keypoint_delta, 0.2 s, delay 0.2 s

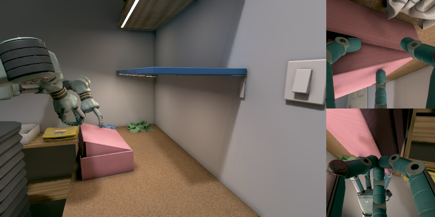R -369 211 857, 16 83 53, -96 0 29, 2, tips 0 -12 145, 7 1 144, -7 0 144. L -337 274 1008, 37 90 -22, 23 14 96, 65, tips 0 41 147, 34 -21 146, -35 -20 147. Base. Camera 385, 0 17 99, 100 -1 0

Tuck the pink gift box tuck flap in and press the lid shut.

R512498502503504496494504498t500517490i480489484m521489483 L500503499501502507498501495t500499500i510498501m500499499 B500500500
